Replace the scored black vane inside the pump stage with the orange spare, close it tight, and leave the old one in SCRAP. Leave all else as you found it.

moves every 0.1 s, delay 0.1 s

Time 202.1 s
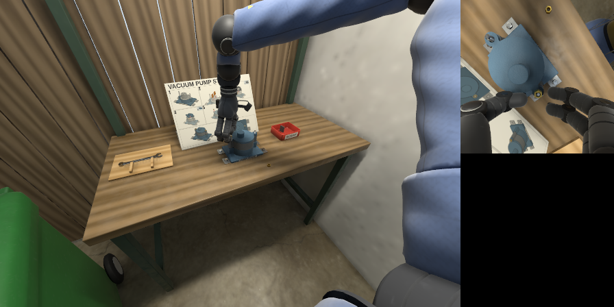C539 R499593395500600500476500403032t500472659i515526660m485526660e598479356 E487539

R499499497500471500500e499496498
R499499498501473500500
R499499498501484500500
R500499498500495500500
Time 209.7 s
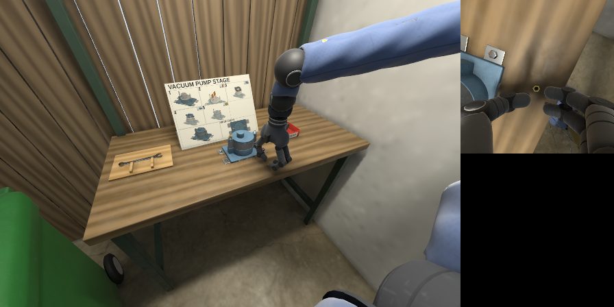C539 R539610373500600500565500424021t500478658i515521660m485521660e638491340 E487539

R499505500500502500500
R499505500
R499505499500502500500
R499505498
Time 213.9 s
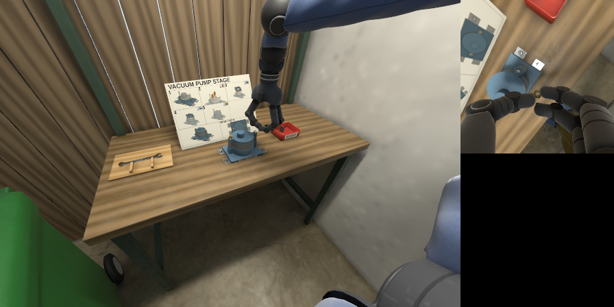C539 R530581395500600499583499444002t500485659i515513661m485506657e622474340 E487539

R487506526502487500500e481502515
R492512514501493500500e491507512
R497515504t500505497i500490494m500499500e500509508
R500510499
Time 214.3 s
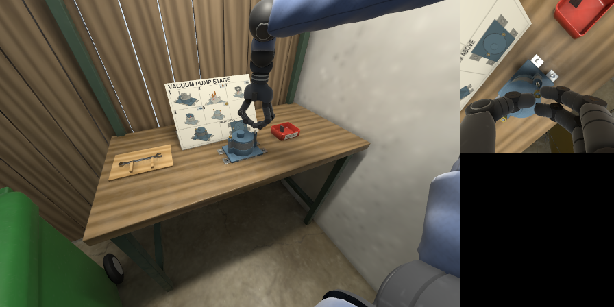C539 R526587403500600499589499455002t500485659i515513661m485506657e617476345 E487539

hold
hold
hold
R500502501
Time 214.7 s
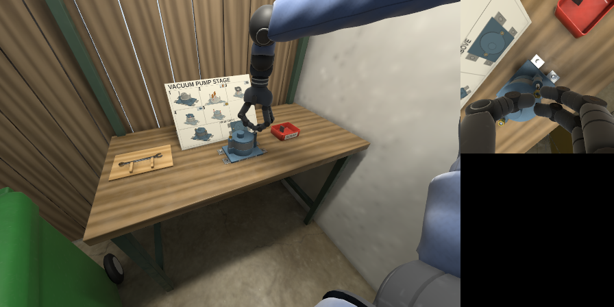C539 R526587403500600500589500455002t500485659i515513661m485505657e617476345 E487539

R501505502
R501505501
R500505500
R499504499
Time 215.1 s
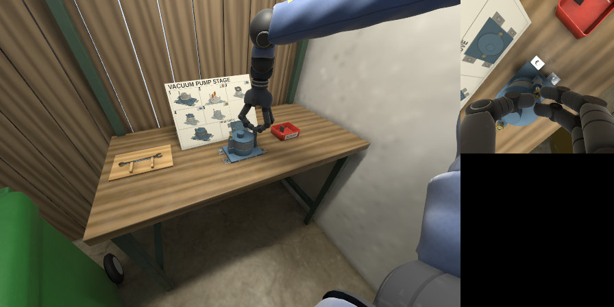C539 R527590404500600500589500455002t500485659i515513661m485505657e617478346 E487539

R499502499
R499501498
R500502498
R500502499
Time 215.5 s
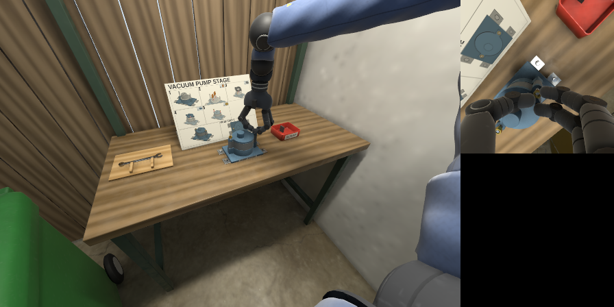C539 R527592404500600500589500455002t500485659i515513661m485505657e617479347 E487539

R499502499
hold
R499500499501501500500
R498500499500508500500
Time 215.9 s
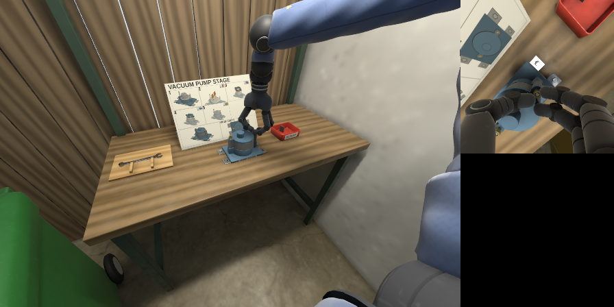C539 R527593404500600500589500454001t500485659i515513661m485505657e618479347 E487539

R498500499500515500500
R498500499500517500500
R498500499500517500500e501504502
R498500500500517500500
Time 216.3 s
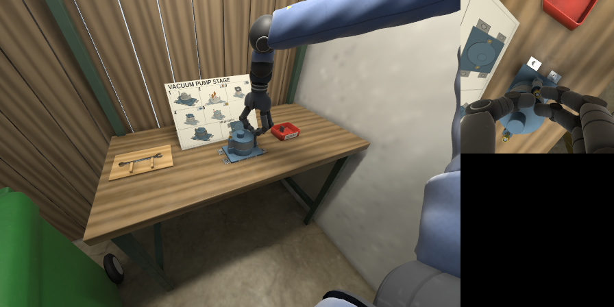C539 R527593404500600500575500434001t500485659i515513660m485505657e618480347 E487539

R498500500500518500500
R498500500500518500500
R498500500499517500500
R498500500499517500500
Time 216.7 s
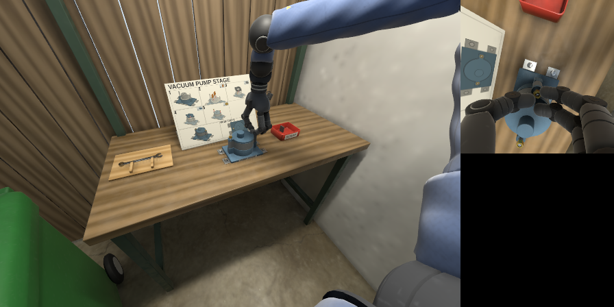C539 R526593404500600500555500417001t500485659i515513660m485505657e618482349 E487539

R499500500500518500500e501504502
R499500500500518500500
R499500500500518500500
R499500500500517500500
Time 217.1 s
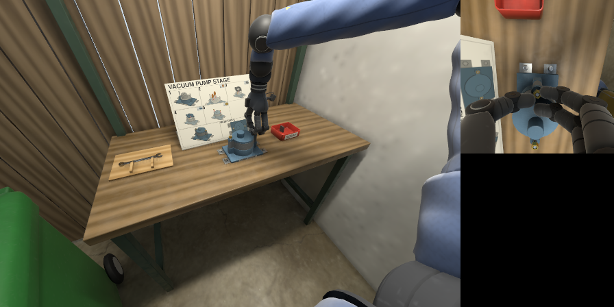C539 R526593405500600500530500405001t500485659i515513660m485505657e618483349 E487539

R499500500500517500500
R499500500500518500500e501504502
R499500500500518500500
R499500500500517500500
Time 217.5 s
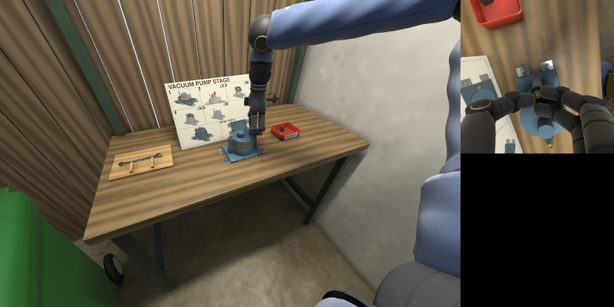C539 R526592405500600501504501400001t500485659i515513660m485505657e618484350 E487539

R499500500500517500500
R500500500500518500500t500505498
R500500500500517500500
R500500500500510500500
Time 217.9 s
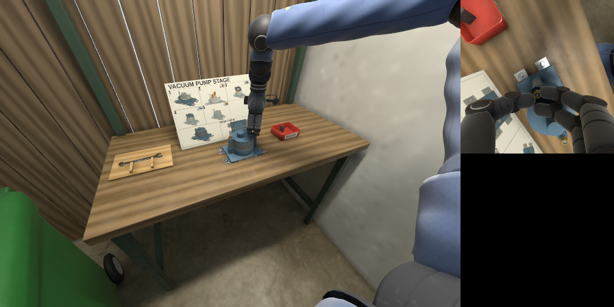C539 R526592406500600501478501402001t500485659i515513660m485505657e619486351 E487539

hold
hold
R499499499
hold
hold
hold
Rt500505498i500489494
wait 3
Ri500490494
Rt500502499i500495497
Rt500499500i500500501
Rt500498500i500502500m500502500
Rt500497500i500503500m500503500
R499498499t500495500i500505500m500505500
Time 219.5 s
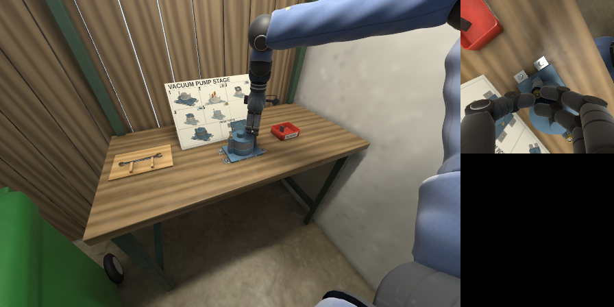C539 R526593406500600501476501403004t500484659i515515661m485506657e619486351 E487539

Rt500492500i500509500m500513501
Rt500489501i500511500m500517502
Ri500508499m500515502
Rt500496500
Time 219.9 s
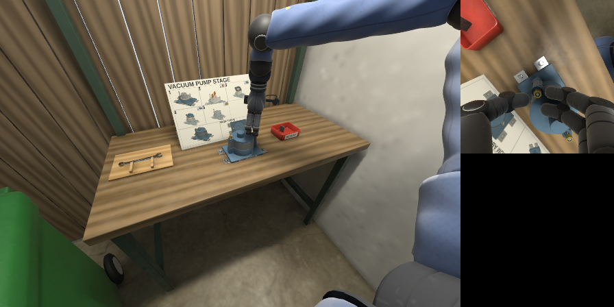C539 R526592406500600501476501403028t500473660i515525661m485522659e619486351 E487539

Rt500499499m500504501
hold
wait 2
R499488498t500496500i500504500m500505500e498490494
R499477498t500490503i500513507m500513507e494477488
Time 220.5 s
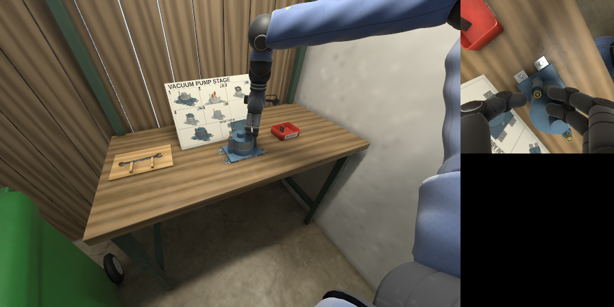C539 R526592406500600501476501403031t500472659i515526660m485525660e619486351 E487539

R497466497500501500500t500487511i500516516m500516516e494476487
R495462497499503501500t500478517i500524516m500524516e495481489
R494474497498509501500t500471514i500526510m500526510e495486492
R495489497497514502500t500469507i500526504m500527504e495490495
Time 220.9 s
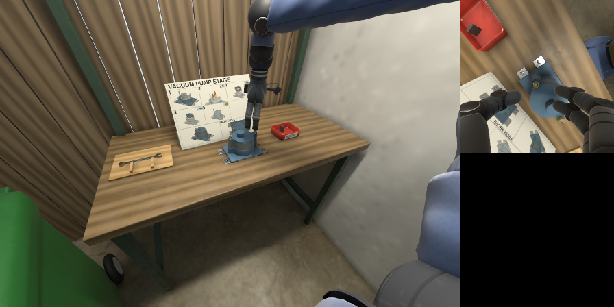C539 R525578405499600500471500404074t500452673i515549676m485548676e616474344 E487539

R494496497496516503500t500471502i500528501m500528501e500498499
R493497496496517503500t500473500i500528500m500528500
R492498496497517503500t500484500i500517500m500517500
R492499495497517503500i500509500m500509500
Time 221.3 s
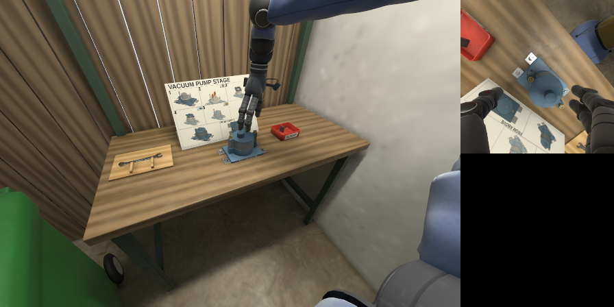C539 R522577404494600495448493415148t500414677i515584678m485584679e617475344 E487539

R492498495496516503500t500497500i500504500m500504500
R492498495496516503500t500497500
R491499495497517503500t500497499e507510503
R492499494497517503500
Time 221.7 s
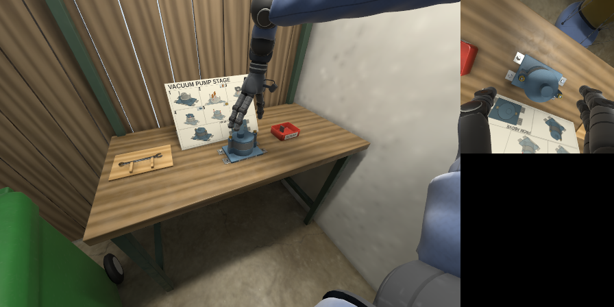C539 R518577402488599493429486431152t500409677i515591678m485591678e619479346 E487539

R491498494496516503500
R492499495496516503500
R493500496497515503500
R494501496498513503500
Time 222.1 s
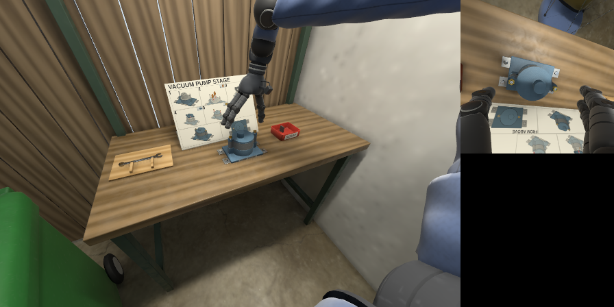C539 R515577400482598491414480452152t500408676i515591678m485591678e623484347 E487539

R496506497498508502500
R497511498499503501500e502508503
R497508498
R498501498
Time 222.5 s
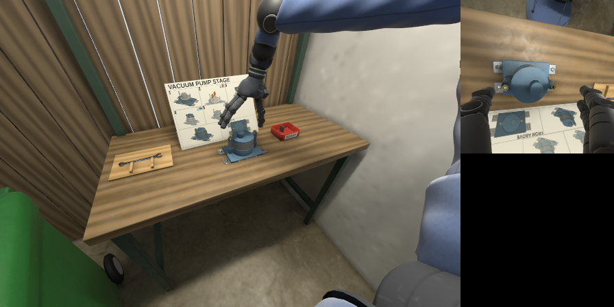C539 R513581400479597491410477462152t500408676i515591678m485591678e624486347 E487539

hold
hold
R484504504
R471509508
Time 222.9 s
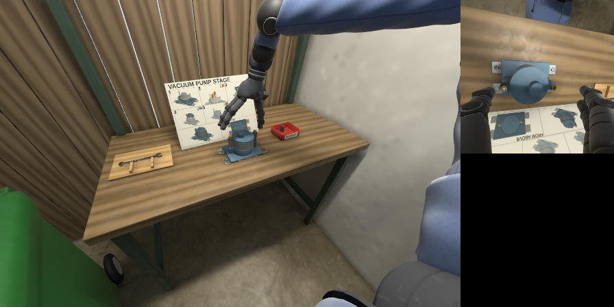C539 R513581400479597491410477462152t500408676i515591678m485591678e625486347 E487539

R479509502
R496506493
R507502492
R510500495
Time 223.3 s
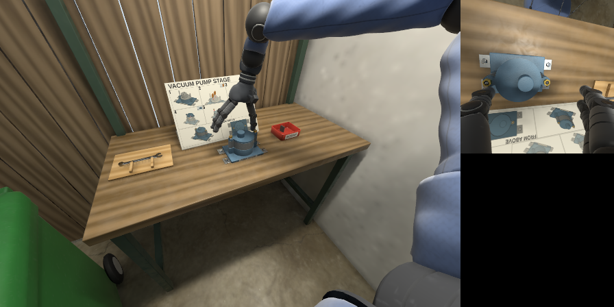C539 R506585400479597491411477461152t500408677i515591678m485591678e620488351 E487539

R511501493
R510500490
R506498487e508500495
R501498486t500504502
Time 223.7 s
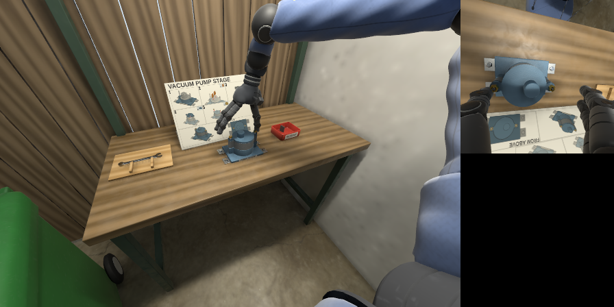C539 R510585398479597492411477460152t500404675i515591678m485591678e624488349 E487539

R496498487t500505503
R493498489t500507503
R496496490t500508504
R501493493t500509504
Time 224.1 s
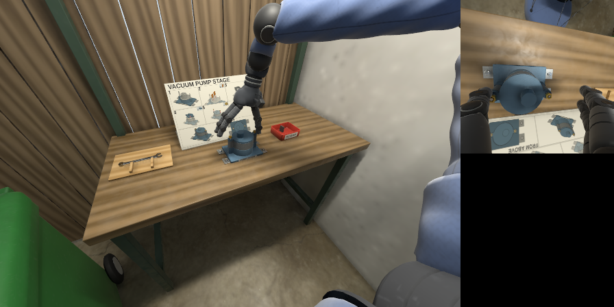C539 R509585393479597492410478462152t500405675i515591678m485591678e625488348 E487539

R505488507500499500500
R503487521t500500499
R490497523t500497499
R479508516e478500514
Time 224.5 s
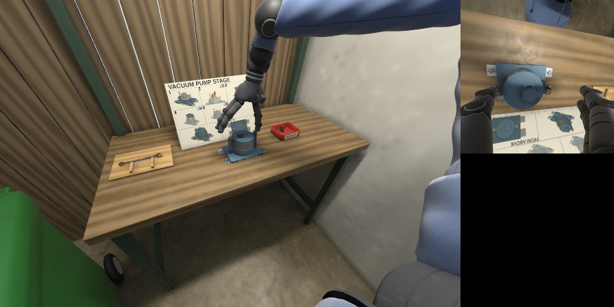C539 R510581399479597491411477462152t500411678i515591678m485591678e621487350 E487539

R485510504t500498499
R497506493
R507502492
R510500496
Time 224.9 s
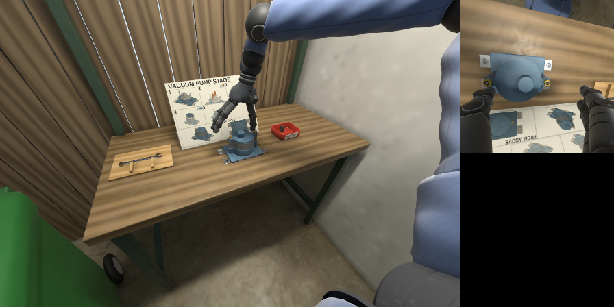C539 R506585400479597491411478461152t500409677i515591678m485591678e620488351 E487539

R510500494t500498499
R509500490t500498499
R505499486
R501498485
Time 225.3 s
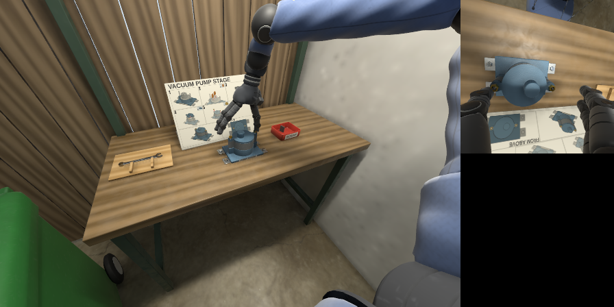C539 R510585398479597492411478460152t500405675i515591678m485591678e624489349 E487539

R496498488t500504503
R493498490t500506503
R496496490t500508504
R501492492t500509504
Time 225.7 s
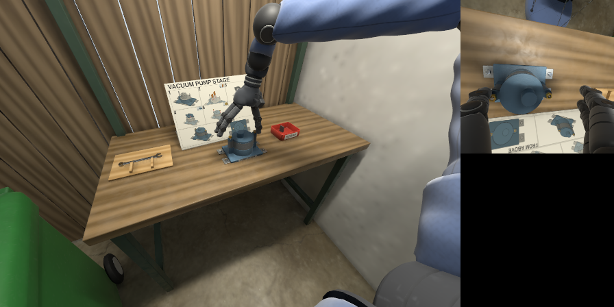C539 R509585394480598492410478461152t500403675i515591678m485591678e625489349 E487539

R504488506t500507503e501496497
R502488521t500501500e493494501
R490497523t500498499
R480508516
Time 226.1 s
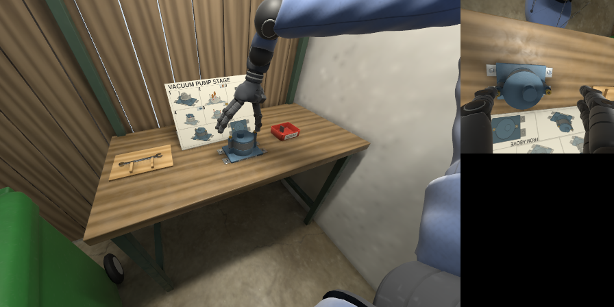C539 R510581397479597491411477461152t500411678i515591678m485591678e624487348 E487539

R485510504t500498499
R497507493
R506502493
R510500496
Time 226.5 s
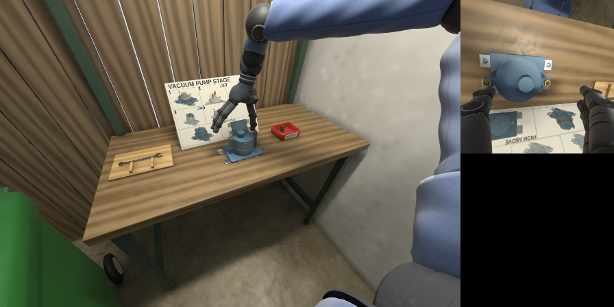C539 R506585400479597491411477461152t500409677i515591678m485591678e620488351 E487539

R511500494t500498499
R509500490
R505499486
R501498485e506500496
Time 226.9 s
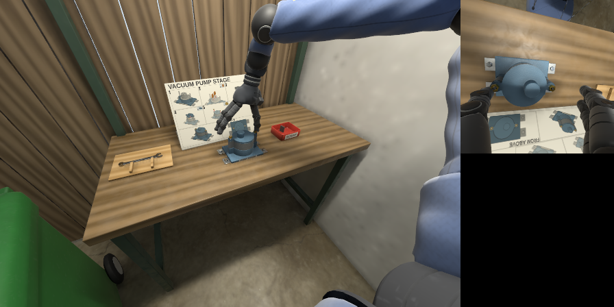C539 R510586398479597492411478460152t500404675i515591678m485591678e624489349 E487539

R496498488t500505503
R493498490t500506503
R496496490t500508504
R501492492t500509504
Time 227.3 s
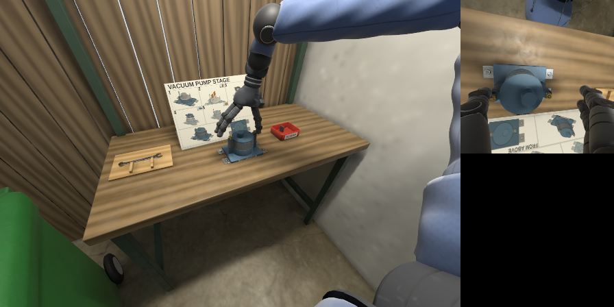C539 R509585394480598492410478461152t500403675i515591678m485591678e624488348 E487539

R504488506t500507503
R503487521t500501500
R490497523t500498499
R479508516e478501514
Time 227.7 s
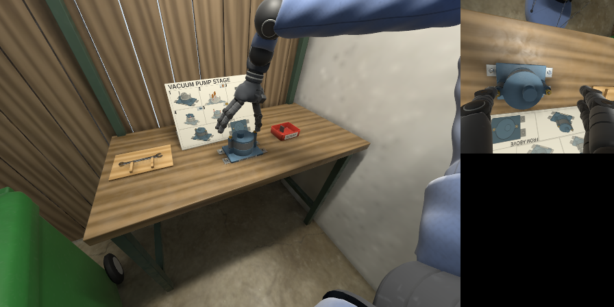C539 R510581399479597491411477462152t500411678i515591678m485591678e621487350 E487539

R485510504t500498499
R497506493
R507502493
R510501496
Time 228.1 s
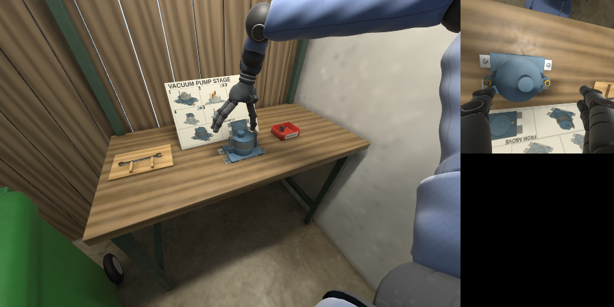C539 R506585400479597491411478461152t500409677i515591678m485591678e620488351 E487539

R510501493t500498499
R509500490
R505499487t500501501
R500498485
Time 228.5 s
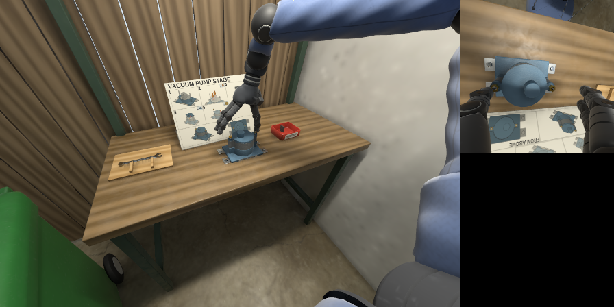C539 R510585398479597492411478460152t500405675i515591678m485591678e624489349 E487539

R496498487t500505503
R494498490t500507503
R496496490t500508504e502498498
R501493492t500509504
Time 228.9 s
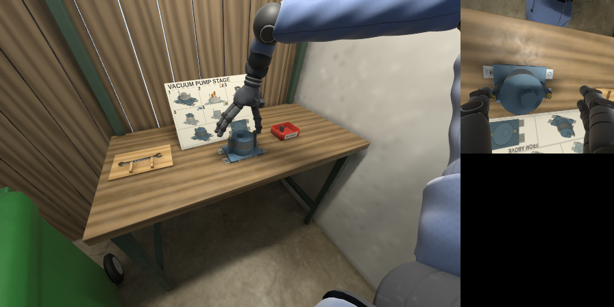C539 R509585394480598492410478461152t500404675i515591678m485591678e625488348 E487539

R507489508
R511488523t500501500
R507491518t500497499
R502496506t500497498
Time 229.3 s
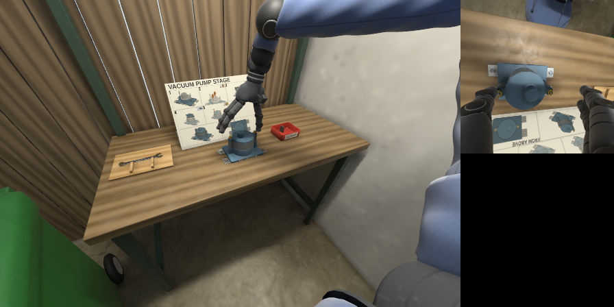C539 R513581399479597491411477462152t500411678i515591678m485591678e625487348 E487539

hold
Rt500499499
R496499499
R483504504
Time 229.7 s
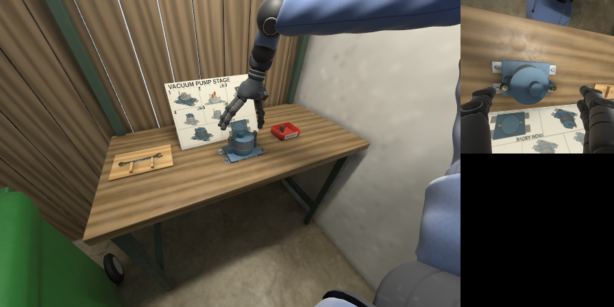C539 R513581399479597491411477461152t500408677i515591678m485591678e624487348 E487539

R472509507e477501515
R480510501
R496507493
R507502493
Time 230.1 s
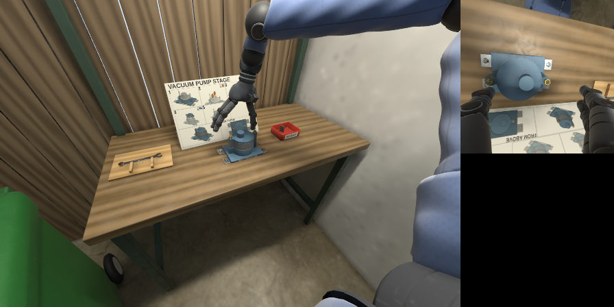C539 R505585401480598491410478461152t500408676i515591678m485591678e619487351 E487539

R510500496
R511501494
R509500490t500499500
R505499486
